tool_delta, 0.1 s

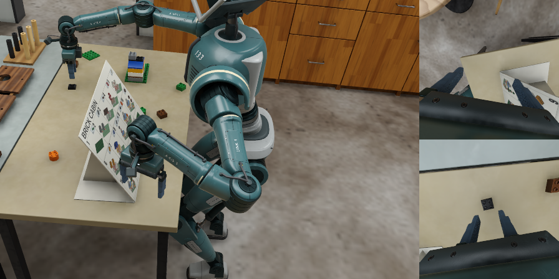R -477 970 1513, 0 100 -1, -12 1 99, 41. L -107 904 842, 1 100 0, -90 1 43, 110. Base. Camera 1802, 6 64 76, 100 -10 0

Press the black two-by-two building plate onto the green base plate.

R507499532499501499500 L500500500 B500500500
